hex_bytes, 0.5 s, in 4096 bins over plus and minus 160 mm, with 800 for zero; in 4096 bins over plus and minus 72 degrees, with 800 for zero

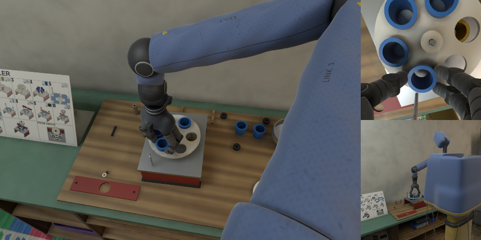R -94 740 476, 0 100 0, 87 0 -49, 39, tips 0 -32 177, 15 30 179, -15 30 178. Camera 907, -3 79 61, 100 4 0

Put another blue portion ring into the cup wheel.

85684866F8017FE839AEB8007B08058008427F9800841803
